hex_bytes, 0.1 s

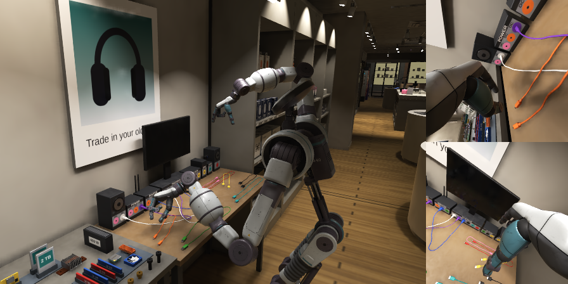R 67 326 1907, 0 100 0, -86 0 51, 85, tips 21 -14 152, 22 129 153, 8 55 93. L -281 736 1380, -26 78 -57, 95 12 -27, 15, tips 21 -33 153, 23 -83 154, 9 -54 93. Base. Camera 835, 0 24 97, 100 -1 0

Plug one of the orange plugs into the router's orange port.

8008008008008008004798008008008008008008008008007CE80B8537BF7EE7AADFB800800800800800800800800800800800800
